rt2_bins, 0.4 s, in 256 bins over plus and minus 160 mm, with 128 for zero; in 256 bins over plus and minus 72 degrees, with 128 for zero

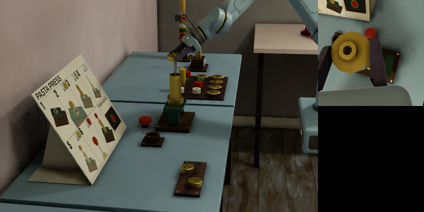R 629 -3 257, 78 32 -53, 38 -92 1, 55. Camera 332 1792 727, 18 -92 -34, -98 -19 -2

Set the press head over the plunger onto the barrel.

0 128 128 97 128 128 128 96
